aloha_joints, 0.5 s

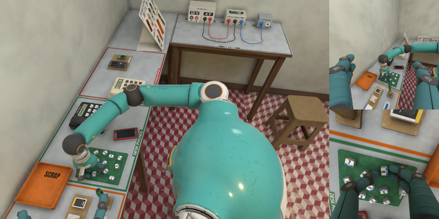R joints 104 20 -68 75 -99 94 -127, 492 81 28, -2 -1 -100, 92 39 -2, 22, tips 0 -20 145, 12 19 147, -12 19 147. L joints 42 63 63 129 -60 87 -91, 326 286 421, 57 -81 -17, -82 -55 -14, 126, tips 0 75 145, 12 -74 147, -12 -74 147. Torso joints 413. Base. Camera 103 334 879, 18 -61 -77, -96 -29 0
[0.728, 1.103, 1.092, 2.250, -1.043, 1.521, -1.587, 1.00, 0.000, 0.075, 0.145, 0.012, -0.074, 0.147, -0.012, -0.074, 0.147, 1.807, 0.350, -1.181, 1.315, -1.733, 1.638, -2.220, 0.17, 0.000, -0.020, 0.145, 0.012, 0.019, 0.147, -0.012, 0.019, 0.147, 0.413, 0.000, 0.000, 0.000]

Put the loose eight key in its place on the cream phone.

[0.728, 1.103, 1.092, 2.250, -1.043, 1.521, -1.588, 1.00, 0.000, 0.075, 0.145, 0.012, -0.074, 0.147, -0.012, -0.074, 0.147, 1.798, 0.347, -1.188, 1.312, -1.741, 1.626, -2.222, 0.07, 0.000, -0.015, 0.145, 0.012, 0.012, 0.147, -0.012, 0.012, 0.147, 0.413, 0.000, 0.000, 0.000]
